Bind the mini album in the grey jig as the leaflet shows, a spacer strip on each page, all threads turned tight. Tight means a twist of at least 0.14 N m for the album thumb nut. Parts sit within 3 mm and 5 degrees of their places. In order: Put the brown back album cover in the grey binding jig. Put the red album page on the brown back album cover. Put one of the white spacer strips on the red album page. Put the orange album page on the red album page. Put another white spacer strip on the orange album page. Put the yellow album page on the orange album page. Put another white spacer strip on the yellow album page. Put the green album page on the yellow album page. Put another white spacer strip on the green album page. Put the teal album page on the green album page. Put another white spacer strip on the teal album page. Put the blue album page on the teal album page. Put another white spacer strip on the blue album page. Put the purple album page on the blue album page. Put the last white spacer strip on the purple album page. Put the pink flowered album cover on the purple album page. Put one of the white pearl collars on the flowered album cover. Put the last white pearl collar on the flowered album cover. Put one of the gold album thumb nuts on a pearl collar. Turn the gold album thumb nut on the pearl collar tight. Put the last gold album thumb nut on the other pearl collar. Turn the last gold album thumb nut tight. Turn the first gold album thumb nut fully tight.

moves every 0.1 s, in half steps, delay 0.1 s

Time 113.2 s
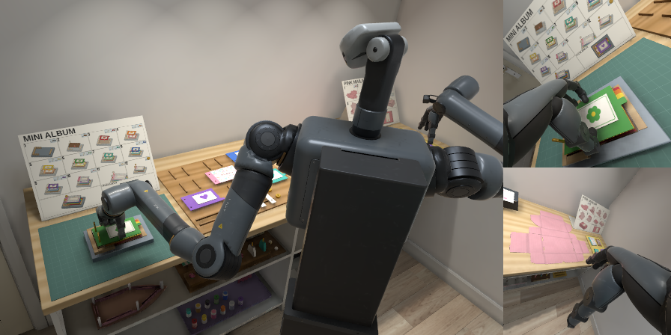C532 R662631525500600499521501598096t517487622i529606623m506607625r482607621e694612424 L403705464500600500565500424033t517487613i527420614m506455564r486457557e489655390

L506494501t500502500
L515482507500502500500t500503500i500502496m500501511r500503510
L533474518500512500500t500501499i499507495
L554476531500522500500i499511496m500500508
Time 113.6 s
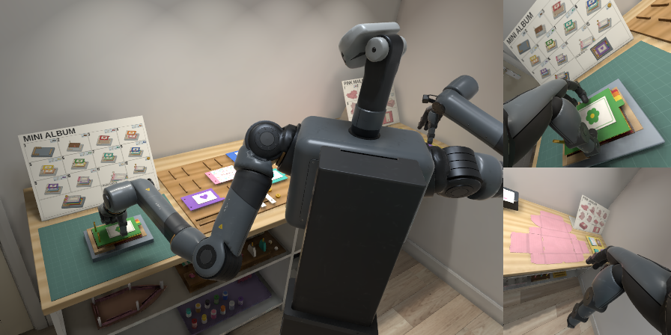C532 R661631525500600499521501598096t517487622i529606623m506607625r482607621e694612424 L405702465500600500564500423034t517489613i527421611m506457570r487460562e489655390

L570488539500530500500i499510499
L580500545500534500500i499505500
L583506549499536497500t500499500i500501500
L583506549499536497500t500495498i500502499m500500499r500499499
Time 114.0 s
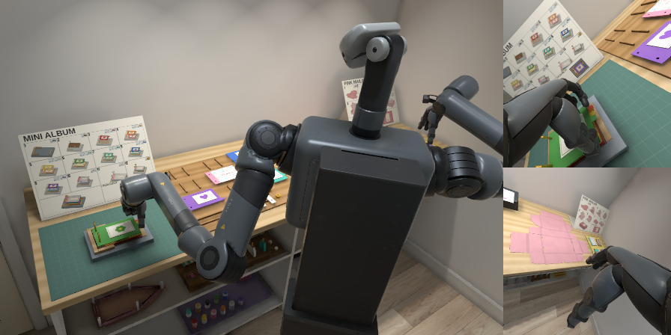C532 R662631525500600499521501598096t517487622i529606623m506607625r482607621e694612424 L424700475500600500541500409029t517489612i526431609m506456575r487460567e492653387

L584506547500536500500t500497497i500503500m500500501r500499500
L584508547500536500500t500493496m500500501
L585508548499536497500t500490497
L585508548499536497500t500490499
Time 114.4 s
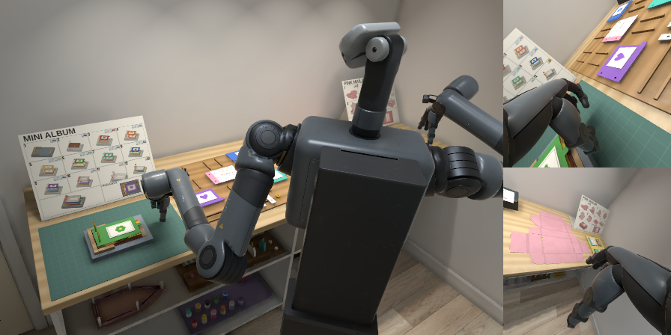C532 R662631525500600499521501598096t517487622i529606623m506607625r482607621e694612424 L440702485499600500518500402022t517483609i526434609m506456575r487459567e492653386

L585508548501536498500t500496500e490508515
L583506549501536498500t500498500e488512519
L583506549500536500500t500498500
L584506547500536500500t500499499i500502499m500500499
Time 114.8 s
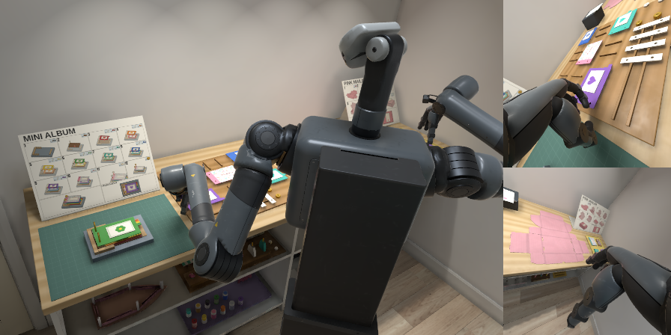C532 R662631525500600499521501598096t517487622i529606623m506607625r482607621e694612424 L458703496500600500490500400014t517476608i526434609m506456575r487459567e489655389

L584506547501536498500t500499500i500499500
L584508547499536497500t500499500i500499500
L584508547498536499500
L581506548500536500500
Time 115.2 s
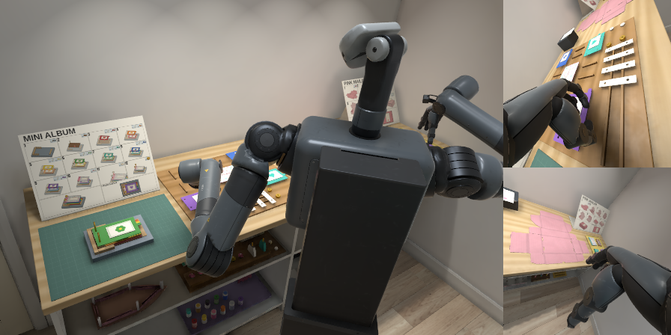C532 R662631525500600499521501598096t517487622i529606623m506607625r482607621e694612424 L477704506500600500463500407013t517474608i526434609m506456575r487459567e484657396

L572504543501536498500e479518553
L562504536501536498500
L545504526501536498500
L532502517501534498500
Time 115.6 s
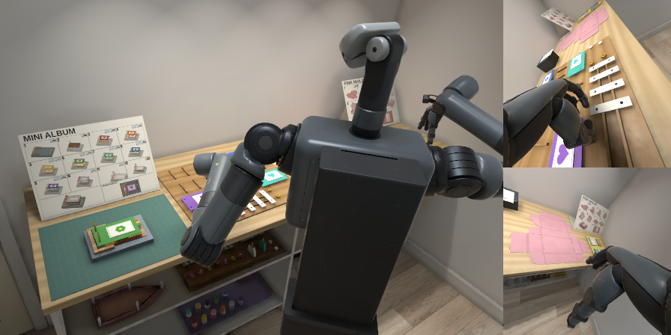C532 R662631526500600499521501598096t517487622i529606623m506607625r482607621e694612424 L492705515500600500439500421012t517474608i526434609m506456575r487459567e478661407

L515500510498520499500
hold
hold
hold
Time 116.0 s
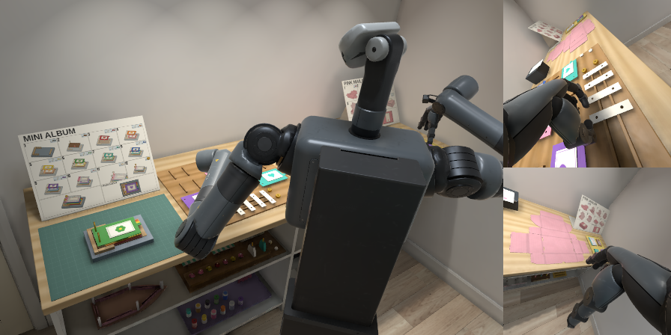C532 R661631526500600499521501598096t517487622i529606623m506607625r482607621e694612424 L495705517500600499430499429012t517474608i526434609m506456575r487459567e474661413

L501508498501502498500
L501516498
L501522498500502500500
L501526498
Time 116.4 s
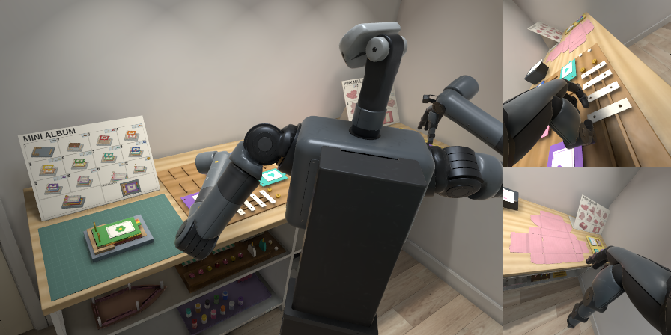C532 R662631525500600499521501598096t517487622i529606623m506607625r482607621e694612424 L495708517500600500429500430012t517474608i526434609m506456575r487459567e474661413

L501520498500502500500
L500510500
L500504500
hold
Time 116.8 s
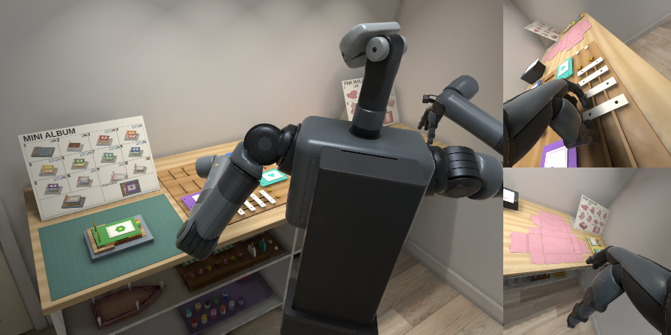C532 R662631525500600499521501598096t517487622i529606623m506607625r482607621e694612424 L495711517500600500428500430012t517474608i526434609m506456575r487459567e475661413

hold
Lt500497500i500503500
Lt500495500i500505500
hold
Li500505500
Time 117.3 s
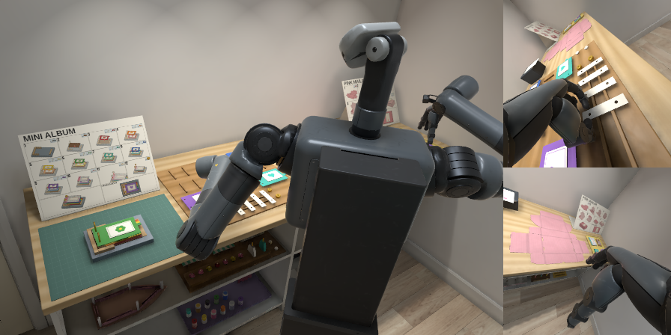C532 R662631525500600499521501598096t517487622i529606623m506607625r482607621e694612424 L495711516500600500428500430007t517471608i525437609m506456575r487459567e475661413

Li500505500
Lt500503500i500501500
Lt500500498i500502498r500500499
Lt501496497i500503497m500500497r500500497
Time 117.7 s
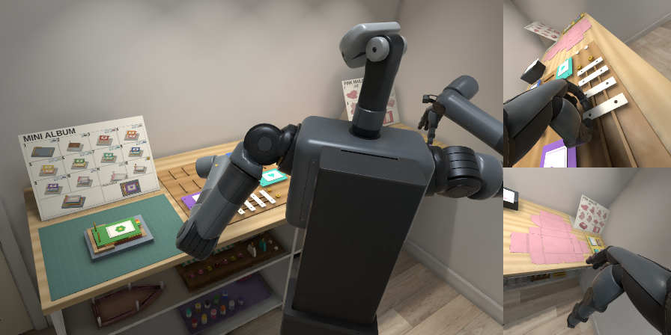C532 R662631525500600499521501598096t517487622i529606623m506607625r482607621e694612424 L495711516500600500428500430006t517471608i525440609m506456575r487459567e475661413

Lt501493497i500506497
Lt501493498m500500497r500500497
Lm500500497r500500497
Lm500500497r500500497
